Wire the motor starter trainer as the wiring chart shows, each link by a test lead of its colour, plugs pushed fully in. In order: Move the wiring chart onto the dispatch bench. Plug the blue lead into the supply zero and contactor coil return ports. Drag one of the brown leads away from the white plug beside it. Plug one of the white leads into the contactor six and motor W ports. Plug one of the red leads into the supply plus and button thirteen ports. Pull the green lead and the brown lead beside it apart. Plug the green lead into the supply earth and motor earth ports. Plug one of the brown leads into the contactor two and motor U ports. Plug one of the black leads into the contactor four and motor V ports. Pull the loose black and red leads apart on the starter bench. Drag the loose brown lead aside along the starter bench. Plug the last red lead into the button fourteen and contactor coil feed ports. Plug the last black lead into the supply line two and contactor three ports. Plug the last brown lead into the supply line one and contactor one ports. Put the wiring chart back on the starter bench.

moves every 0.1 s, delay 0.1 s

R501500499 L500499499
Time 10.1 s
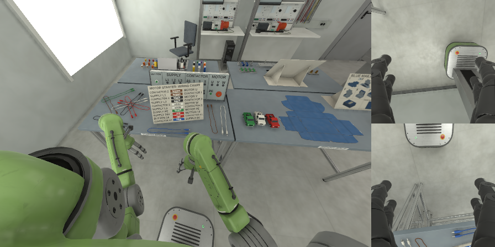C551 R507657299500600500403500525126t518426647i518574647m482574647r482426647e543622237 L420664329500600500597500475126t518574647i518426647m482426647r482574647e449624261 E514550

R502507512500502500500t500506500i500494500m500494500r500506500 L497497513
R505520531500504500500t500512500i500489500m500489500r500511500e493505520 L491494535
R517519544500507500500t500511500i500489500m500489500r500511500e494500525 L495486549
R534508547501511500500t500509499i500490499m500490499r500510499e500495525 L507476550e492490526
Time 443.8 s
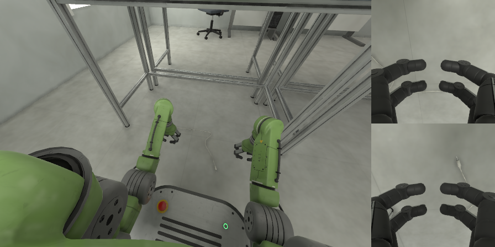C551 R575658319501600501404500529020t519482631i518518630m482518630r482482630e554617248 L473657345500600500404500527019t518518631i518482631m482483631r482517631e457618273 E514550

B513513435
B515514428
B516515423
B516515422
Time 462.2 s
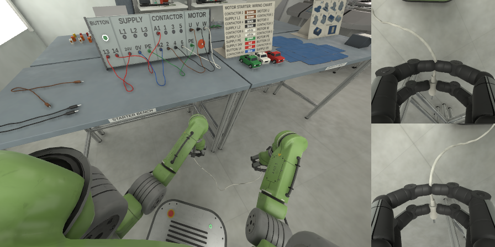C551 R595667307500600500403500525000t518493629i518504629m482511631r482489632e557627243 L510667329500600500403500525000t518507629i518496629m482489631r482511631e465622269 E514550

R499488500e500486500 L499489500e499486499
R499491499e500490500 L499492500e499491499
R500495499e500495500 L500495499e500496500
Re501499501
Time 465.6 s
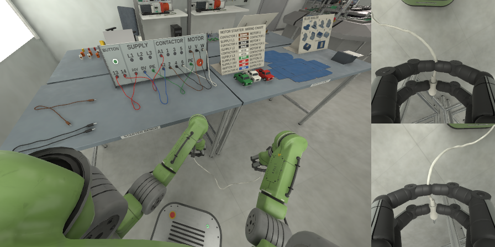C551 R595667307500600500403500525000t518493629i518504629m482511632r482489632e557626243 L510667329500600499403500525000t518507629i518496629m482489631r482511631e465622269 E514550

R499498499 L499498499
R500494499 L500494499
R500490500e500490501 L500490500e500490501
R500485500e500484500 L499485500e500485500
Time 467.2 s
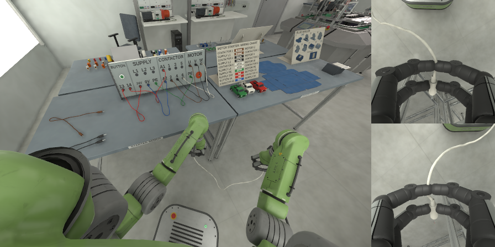C551 R595665307500600500403500525000t518493629i518504629m482511632r482489632e557624243 L510665329500600499403500525000t518507629i518496629m482489631r482511631e465620269 E514550

R500475499e500476501 L500476499e500476501
R500475499e500476501 L500476500e500476501
R499477499e500478500 L499477500e500477501
R499477499e500478500 L499477499e500478500
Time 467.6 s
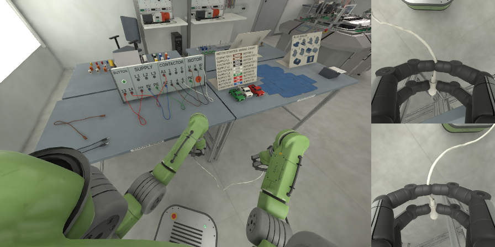C551 R595665307500600500403500525000t518493629i518504629m482511632r482489632e557624244 L510665329500600499403500525000t518507629i518496629m482489631r482511631e465620269 E514550

R499479499e500479500 L499479499e500479500
R500477499e500478501 L499478499e500479501
R499479499e500479501 L499479499e500479501
R499478499e500479501 L499478499e500479501
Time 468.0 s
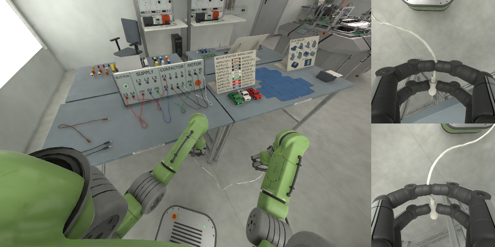C551 R595665307500600500403500525000t518493629i518504629m482511632r482489632e557624243 L510665329500600499403500525000t518507629i518496629m482489631r482511631e465620269 E514550

R499478499e500479501 L499479499e500479501
R500477500e501478501 L499478500e500479501
R499479499e500479501 L499479499e500479501
R499479499e500480501 L500479499e500479501
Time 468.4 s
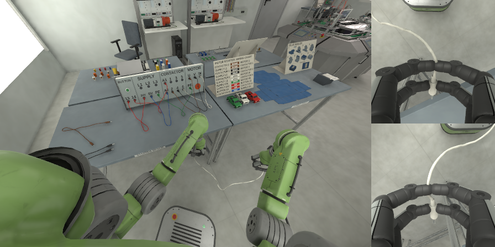C551 R595665307500600500403500525000t518493629i518504629m482511632r482489632e557624243 L510665329500600499403500525000t518507629i518496629m482489631r482511631e465620269 E514550

R499479499e500480501 L500479499e501480501
R500479500e500480501 L499480499e500481501
R499480499e500480501 L499480499e500481500
R499480499e500480500 L499480499e500480501
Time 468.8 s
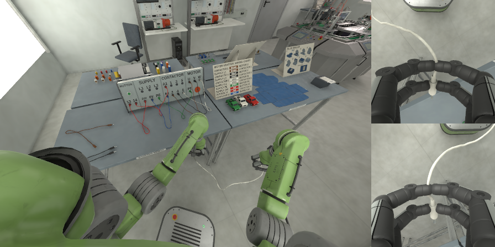C551 R595665307500600500403500525000t518493629i518504629m482511632r482489632e557624243 L510665329500600499403500525000t518507629i518496629m482489631r482511631e465620269 E514550

R499481499e500481500 L499481499e500480501
R500484499e500483500 L499484499e500483500
R499488499e500487500 L499488499e500487500
R499493499e500492500 L499493499e500492500
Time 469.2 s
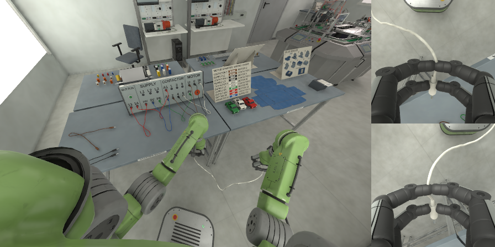C551 R595665307500600500403500525000t518493629i518504629m482511632r482489632e557624243 L510665329500600499403500525000t518507629i518496629m482489631r482511631e465620269 E514550

Re500498501
Re500499500 Le500499500
hold
hold
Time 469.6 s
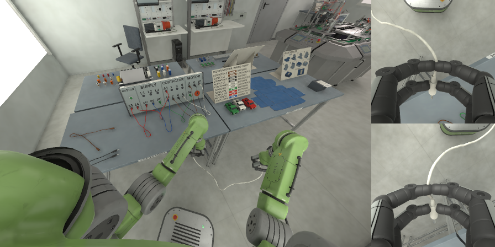C551 R595666307500600500403500525000t518493629i518504629m482511632r482489632e557625243 L510666329500600499403500525000t518507629i518496629m482489631r482511631e465620269 E514550

hold
hold
hold
R490487511 L486488518
R481476523e502482516 L472477536e501495511
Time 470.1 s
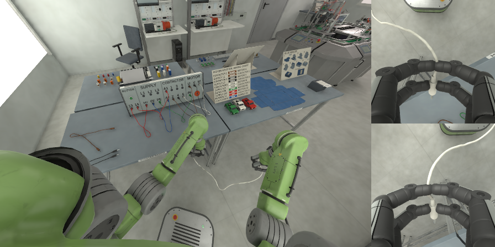C551 R594666307500600500403500525000t518493629i518504629m482511632r482489632e557624243 L509666329499600499403500525000t518507629i518496629m482489631r482511631e465620269 E514550

R476471530r500519489e501487512 L462472542e499486524
R475472530 L457472538500500500500
R475472529 L453471530
R477472526 L454472523501500500500
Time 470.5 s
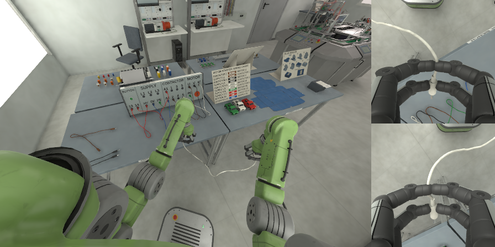C551 R585656320501600500403501525000t518493629i518504629m482511632r482489632e558620250 L494656346500600499403501525000t518507629i518496629m482489631r482511631e464616277 E514550

R486482515 L470482512
R495492504
hold
hold
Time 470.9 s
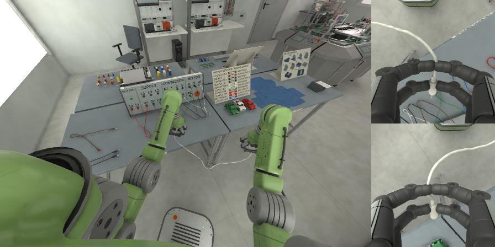C551 R581649325501600500403501525000t518493629i518504629m482511632r482489632e558614256 L484650350501600500403501525000t518507629i518496629m482489631r482511631e462611280 E514550

L501499499
hold
hold
hold
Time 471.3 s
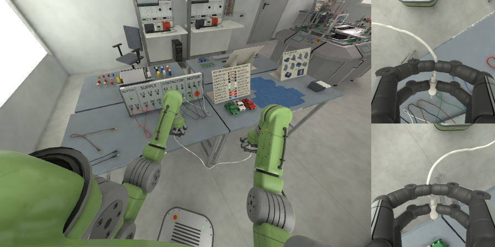C551 R580650326500600500403500525000t518493629i518504629m482511632r482489632e557614257 L484650351500600500403500525000t518507629i518496629m482489631r482511631e461612281 E514550

hold
hold
B504499503
B510498508
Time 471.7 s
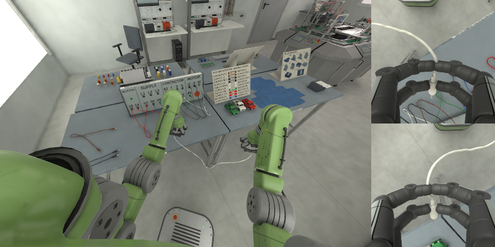C551 R580650326500600500403500525000t518493629i518504629m482511632r482489632e558614257 L484650351500600500403500525000t518507629i518496629m482489631r482511631e461612281 E514550

B517496514
B523495519
B529494525
B535493530
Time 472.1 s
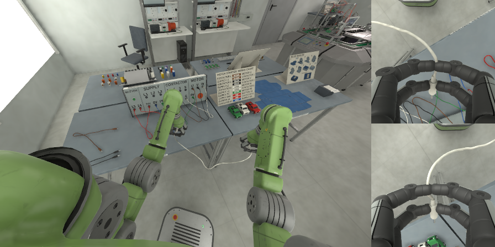C551 R581649326500600500403500525000t518493629i518504629m482511632r482489632e558614256 L484650351500600500403500525000t518507629i518496629m482489631r482511631e462612281 E514550

B541491534
B545490537
B549490541
B552490544
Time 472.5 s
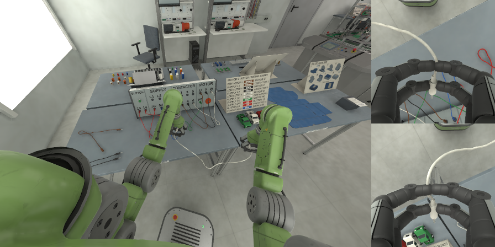C551 R580650326500600500403500525000t518493629i518504629m482511632r482489632e557614254 L484650351500600500403500525000t518507629i518496629m482489631r482511631e461612280 E514550

B555490547
B557489548
R498499499 B559489549
B559489549
